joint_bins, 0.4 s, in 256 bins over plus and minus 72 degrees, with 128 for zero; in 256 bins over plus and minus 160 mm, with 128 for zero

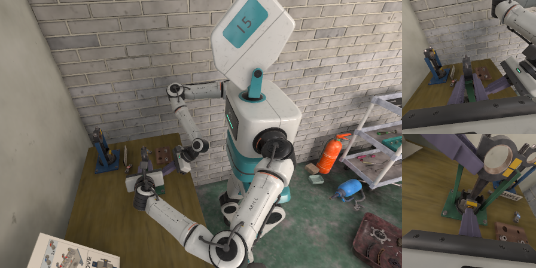R joints 90 7 -119 118 -148 91 110, 466 -13 898, 77 -1 -64, 15 -97 20, 0. L joints 68 50 -78 96 -43 39 -69, 509 25 1014, 14 -93 -35, -99 -15 0, 23. Torso joints 382. Base. Camera 329 670 1648, -8 -79 -61, -99 11 -2

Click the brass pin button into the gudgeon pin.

128 129 128 127 128 126 127 0 128 128 128 128 128 128 128 0 128 128 128 128
